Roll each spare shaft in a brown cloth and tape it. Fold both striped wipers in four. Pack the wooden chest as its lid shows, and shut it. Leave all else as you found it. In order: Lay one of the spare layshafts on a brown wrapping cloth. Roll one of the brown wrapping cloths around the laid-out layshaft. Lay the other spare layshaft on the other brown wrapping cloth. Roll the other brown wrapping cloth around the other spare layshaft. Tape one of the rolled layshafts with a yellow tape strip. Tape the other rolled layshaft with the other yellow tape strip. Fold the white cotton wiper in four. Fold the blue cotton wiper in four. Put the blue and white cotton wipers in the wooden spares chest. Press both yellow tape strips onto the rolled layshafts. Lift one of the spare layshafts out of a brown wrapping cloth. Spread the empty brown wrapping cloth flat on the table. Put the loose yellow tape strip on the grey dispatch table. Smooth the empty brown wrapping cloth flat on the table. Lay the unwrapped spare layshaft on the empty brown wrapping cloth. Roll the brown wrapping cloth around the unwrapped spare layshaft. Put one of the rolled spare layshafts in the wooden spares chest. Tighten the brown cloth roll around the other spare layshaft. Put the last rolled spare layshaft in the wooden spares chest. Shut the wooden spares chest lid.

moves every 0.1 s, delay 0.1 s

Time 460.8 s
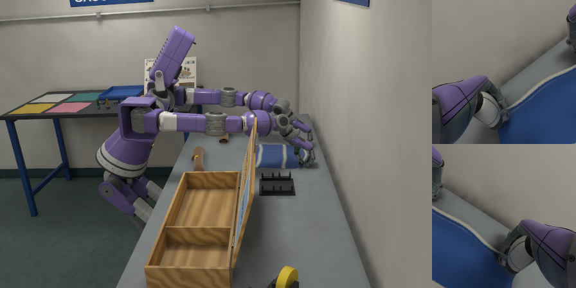C522 R586690652501600500598499483001t516543621i521558624m505559624r487557622e491631631 L595690703501600500401501517000t517456620i521441624m504441624r488441622e508635747

Rt499495502m500500501r500498500 Lt499505503
Ri500500501 Li500500501r500502500
R498503501t500505499i500496500m500498500 L499502500t500494498i500504499m500502500
R497503501t502516494i499490497m500494498 L498502501t502483493i500511497m500506499
R497503501t503523490i499485494m500492497r500499500 L497502501t503477489i499514494m501508497r500501500
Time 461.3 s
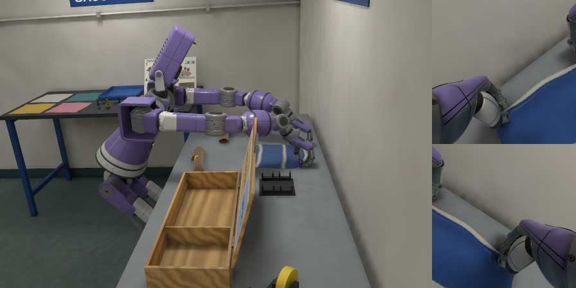C522 R586690652501600500599499483001t516541622i521556624m505558624r487555622e491631631 L595690703501600500401501517000t516458622i521443624m504442624r488444622e507635747

R497503500t503522490i499485494m500492497r500498500 L497502501r500501500e501496505
R497503500t503522489 L497502501i499515494m500506498r500502500
R496503500t503522489i500484493m500492497r500498500 L497502501
Rt503523489i500483493m500492497 Lt503480490
Rr500498500 Li499516494m501506498r500502500
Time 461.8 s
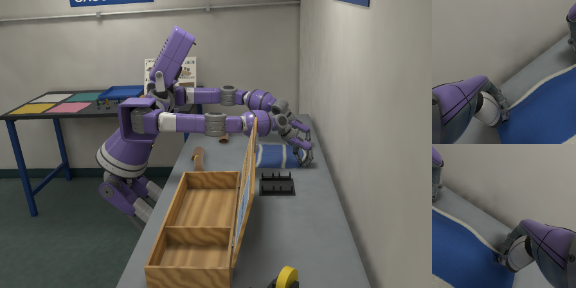C522 R584690652501600500598499483000t516542622i522556625m504556624r487552622e490631628 L594690703501600500401501517000t516455621i522443624m504446624r488446622e508634750

Rm501492497 Lt503479490i498516494
Rt502524488i497483493m501492496
L500502500i498516493m500506497r500501500
R499502501m500492496r500499500 L500500501t503478489i499517493m500507497
R499499501 L500498501r500501500
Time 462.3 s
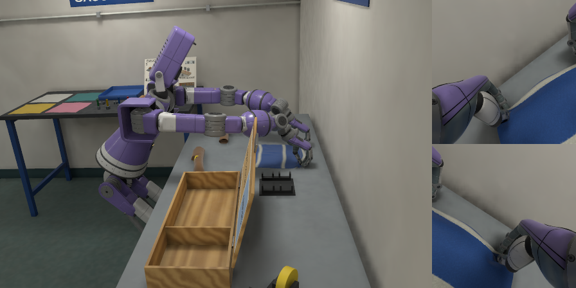C522 R584690652501600500598499483000t517542622i524555625m504555625r487551622e490631628 L593690703501600500401501517000t516455622i522444625m504446624r488448622e508634750

R499495501 L500493500
R499490501m501492496 L499489500
R498485500 L498485500r500501500
R497483500m501492497 L497484501
R498484500 L498483500
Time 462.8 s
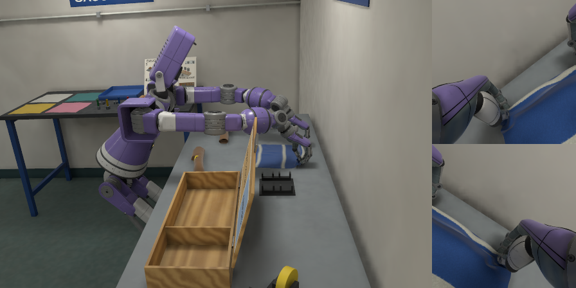C522 R583685652501600500599499483000t517542622i524555625m504555624r487550622e490629627 L593685703500600500401500517000t516455622i522444625m504447624r488449622e507632751

R498486501 L498486501
R498489501t501525488i496483492 L499489501
R499491500 L499492501
R500495500 L499495499
Rr500499500
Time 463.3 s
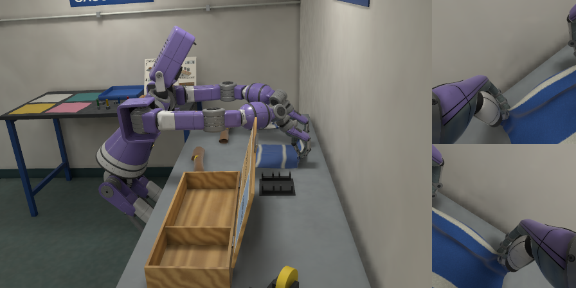C522 R583679653501600500599499483000t517542622i524555625m504554625r487550622e490625625 L592679704500600500401500517000t516455622i522444625m504447624r488450622e507629753

Ri496482492
hold
R500500500m500492496
R498499500m500493496 L499499501
R496497501t502523488i493483493 L496497501500500499500
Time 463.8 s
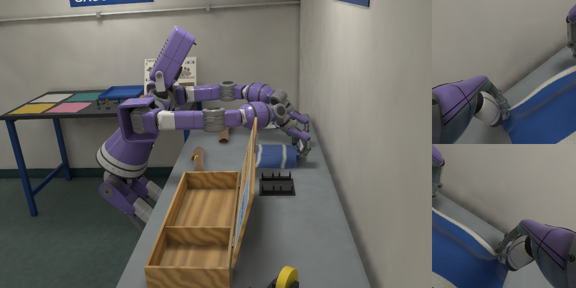C522 R582679653500600500599500483000t517545622i527554625m504553624r487549622e490624625 L592679704500600500401500517000t516455622i522444625m504447624r488450622e507628753

R492493501500500498500 L492493502500500498500
R489490503499500497500 L489490503499500497500
R485488503499500497500m501492497r500499500 L485489505499500497500
R481489505499500497500e491485482 L482489506499500497500
R479490505499500496500t502522489 L479489506499500496500
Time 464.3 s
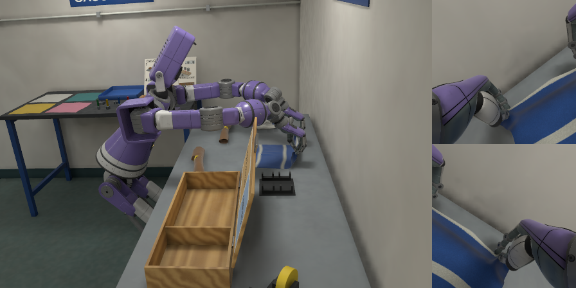C522 R576674654505600499598495483000t516546622i528552625m503553625r487548622e486619617 L586674705505600499402505517000t516455622i522444625m504447624r488450622e505626763

R478491505499500495500 L478491506499500495500
R477493505499500495500 L477494506499500495500e491495526
R477494505499500495500t502523488m501492496r500499500 L477495506499500495500e491495524
R477495505499500494500 L477495506499500494500
R476497506499500494500 L476497506499500494500
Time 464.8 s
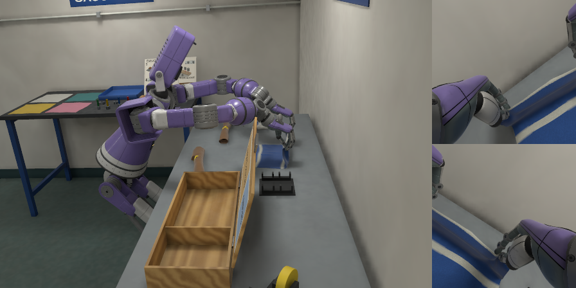C522 R566670656514599498597485483000t516547622i529552625m503553625r487548622e482615609 L575670707515599498403515517000t516455622i522444625m504447624r488450622e501624773

R476498506499500494500m502491496 L477499506499500494500
R476501506498500494500 L477502507498500494500
R477505505498500493500 L477505506498500493500
R477508505498500493500 L477508506498500492500
R477511505498500493500 L478511506499500493500e491507514
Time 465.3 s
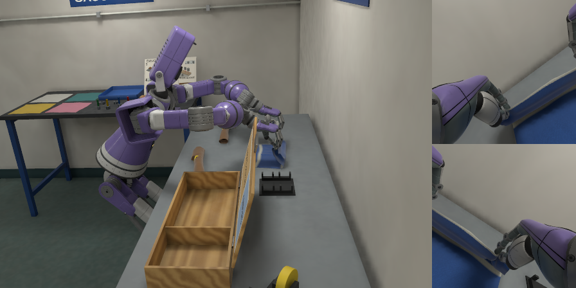C522 R553671659528596495594471483000t517547622i529552625m504553625r487547622e477616601 L562671709529596495406529516000t516455622i522444625m504447624r488450622e495628785

R478512506498500493500 L479512506499500493500
R480514505498500492500 L480513506498500492500
R480516504498500492500 L480516505498500492500
R481517504498500491500 L481517505498500491500
R483518504498500492500e505502506 L484517505498500491500
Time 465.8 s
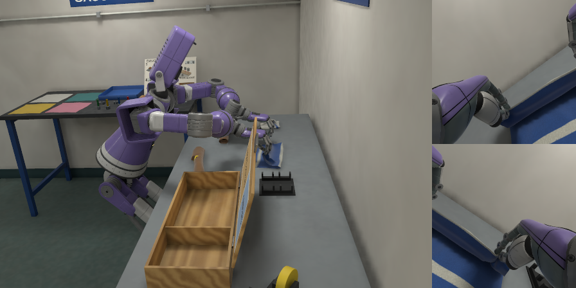C522 R544677660540591493590459484000t517547622i529552625m504553625r487547622e477620600 L553677711541591493410541515000t516455622i522444625m504447624r488450622e490632791

R484519506498500492500e513478520 L484518504498500492500
R486514505498500493500e518457536 L486515504499500494500
R488510503499500495500e515457537 L488511503499500495500
R491507501499500497500e510470529 L491507502
R494505500e505486517 L493506502500500499500
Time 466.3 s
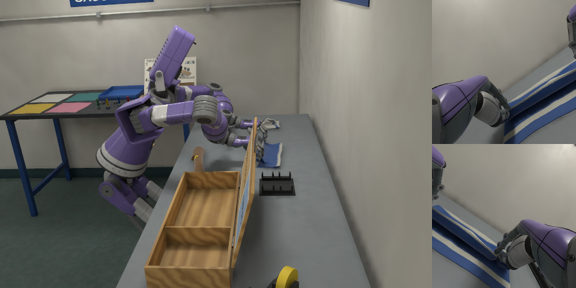C522 R537684662552585492584448486000t517547622i529552625m504553625r487547622e482610611 L546684713551585491416552514000t516455622i522444625m504447624r488450622e487639794

R497501500e502492507 L498501501500500499500
hold
hold
hold
hold
Rt502522489
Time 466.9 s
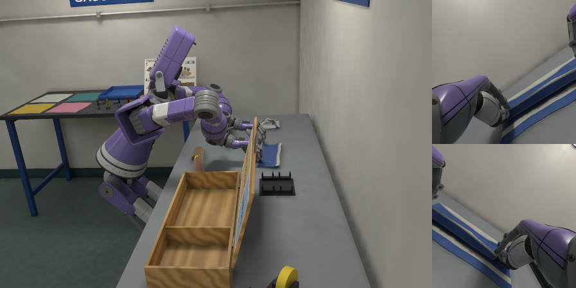C522 R535685662552585491584447486000t517547622i529552625m504553625r487547622e483606616 L545685713552585491416553514000t516455622i522444625m504447624r488450622e486641794

Rt501513494i491491496m500496497r500505500 Lt502486493i498511495m501502498r500495500
Rt499493500i493504499m500508499r500513501 Lt500506500i499497499m500491500r500490500
Rt499476503i494517500m500518500r500522501 Lt499521503i499486501m500485501r500479501
R500500499t500472503i498515499r500517500 Lt499525503i500484500m500486501r500484500
Rt500477502i498516500m500513500r501509499 Lt499520502m500488501r500491499
Rt500491500i499507500m500505500r500507499 Lt500508500i500495500r500495499
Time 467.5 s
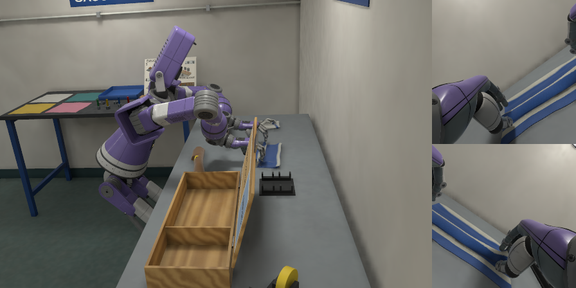C522 R536685662552585491584447486030t515525624i522569625m504570625r487568622e483606616 L545685713552585491416553514028t515475624i521430625m504432625r488431622e486641794

Rt500499500i499502500m500501500 Lt500502500
Rr500504500 Lm500499500
Ri500499500
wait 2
R501500500500500501500t500496500i500504500m500504500r500504500 L500500499500500501500t500503500i500497500m500497500r500496500
R502499501501500503500t500491500i500509500m500509500r500509500 L501499498501500503500t500509500i500491500m500491500r500491500
R504499501501500506500t500489500i500511500m500511500r500511500 L503499497501500506500t500511500i500489500m500489500r500489500
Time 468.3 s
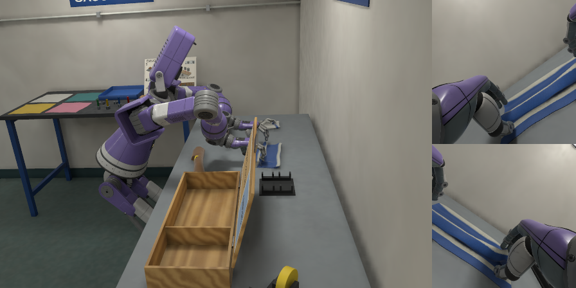C522 R536685662551585491584448486040t515520624i521574625m504574625r488575622e483606615 L545685713551585491416552514039t515480624i521426625m504426625r487425622e487640794

R504499501502500508500i500508500 L504499496502500508500t500509500
R505499501502500510500m500504500e494496492 L504499496502500510500e507488493
R505498500503500510500t500498500e493500487 L504498496502500511500
R505499499503500511500e494500490 L504498497503500511500
R504499500502500511500e495501491 L504500497503500511500
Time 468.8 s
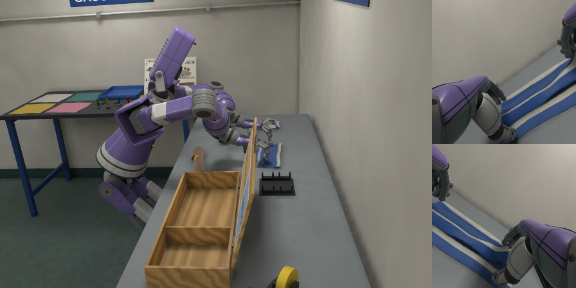C522 R537685663539592493591461484059t515510624i521584625m504584625r488584622e481604612 L547685711539592493409539515059t515491624i521416625m504416625r487416622e489636792

R504500501502500511500e496504491 L503500498502500511500
R503501499503500511500e496503492 L503501499502500511500
R503502499503500511500 L503501500502500511500
R503503499503500511500 L504502499503500511500
R503504500502500511500 L503504499503500511500
